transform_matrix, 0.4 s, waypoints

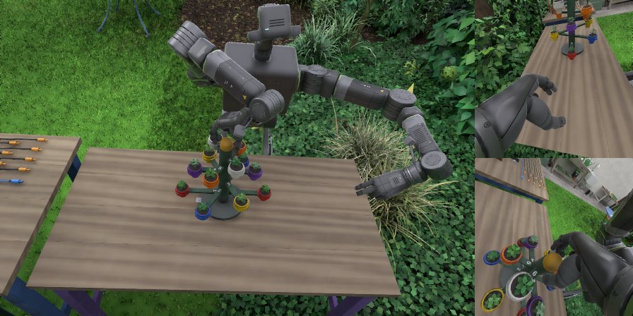R 447 -121 325, 0 -2 -100, -54 -84 1, 58, tips 15 10 124, 24 83 125, 6 83 126, -10 41 65, -22 39 59. L 482 382 181, -37 -17 -91, -43 90 0, 60, tips 15 -9 124, 24 -84 125, 6 -84 125, -10 -40 66, -21 -39 59. Base. Camera 1107 -133 998, -67 5 -74, 0 100 7
right matrix: 0.843 -0.538 0.001 0.447 -0.538 -0.843 -0.016 -0.121 0.009 0.013 -1.000 0.325; gripper: 0.058; thumb: 0.015 0.010 0.124; index: 0.024 0.083 0.125; middle: 0.006 0.083 0.126; ring: -0.010 0.041 0.065; little: -0.022 0.039 0.059
left matrix: -0.824 -0.430 -0.369 0.482 -0.393 0.903 -0.175 0.382 0.408 0.001 -0.913 0.181; gripper: 0.060; thumb: 0.015 -0.009 0.124; index: 0.024 -0.084 0.125; middle: 0.006 -0.084 0.125; ring: -0.010 -0.040 0.066; little: -0.021 -0.039 0.059
base: 0.000 0.000 0.000

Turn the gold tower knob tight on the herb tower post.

right matrix: 0.838 -0.545 0.000 0.447 -0.545 -0.838 -0.011 -0.122 0.006 0.009 -1.000 0.369; thumb: 0.014 0.009 0.124; ring: -0.010 0.040 0.066; little: -0.021 0.040 0.058
left matrix: -0.821 -0.438 -0.366 0.482 -0.400 0.899 -0.177 0.383 0.407 0.001 -0.914 0.181; gripper: 0.059
